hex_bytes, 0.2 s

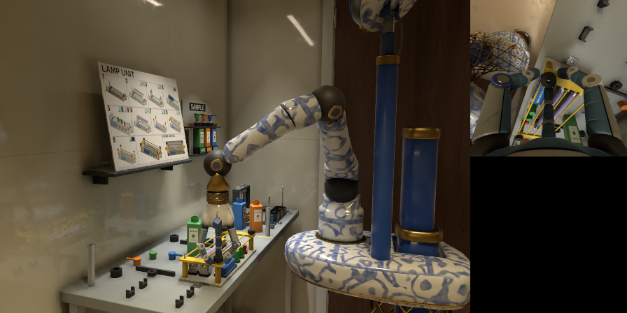R -44 352 964, 1 100 0, -88 1 48, 33, tips 0 -25 146, 21 12 147, -21 12 147. Base. Camera 430, 0 8 100, 100 0 0

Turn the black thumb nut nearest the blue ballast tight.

8008008007FC7F32CBC39800800800800800800800800800800800800
